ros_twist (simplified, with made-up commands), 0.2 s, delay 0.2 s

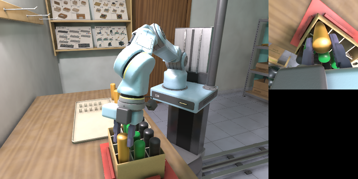R 747 270 157, 21 6 -98, 26 -97 0, 30. Camera 996 536 427, -68 -66 -33, -69 72 -2

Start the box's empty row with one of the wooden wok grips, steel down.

twist: {linear: {x: 0.003, y: -0.002, z: -0.001}, angular: {x: 0.00, y: 0.00, z: 0.00}}
gripper: {position: 0.024}
